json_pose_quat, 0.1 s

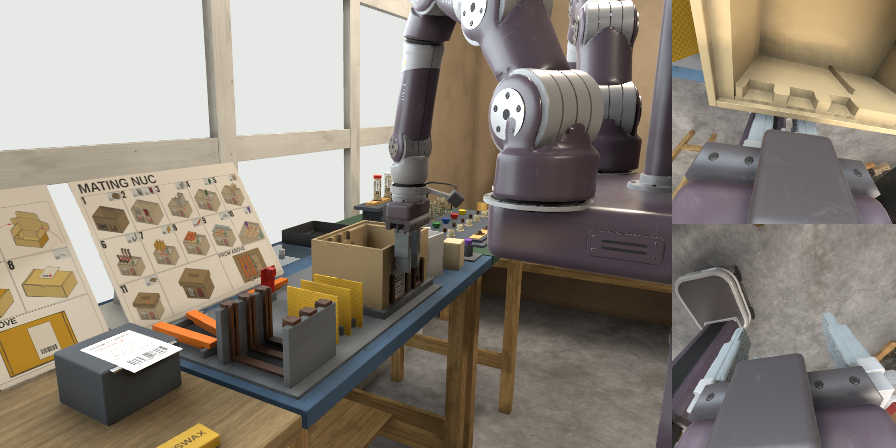R 184 -526 145, 0 0 -100, 0 -100 0, 94. L 341 9 92, 0 0 -100, 8 -100 0, 26. Base. Camera -121 855 379, 58 -78 -21, -80 -60 -1
{"right": {"position": [0.184, -0.526, 0.145], "rotation": [0.001, -1.000, 0.000, 0.001], "gripper": 0.094}, "left": {"position": [0.341, 0.009, 0.092], "rotation": [0.002, -0.999, -0.039, 0.000], "gripper": 0.026}, "base": [0.000, 0.000, 0.000]}

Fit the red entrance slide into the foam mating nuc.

{"right": {"rotation": [0.001, -1.000, 0.000, 0.000]}, "left": {"position": [0.341, 0.009, 0.109], "rotation": [0.001, -0.999, -0.039, 0.001]}}
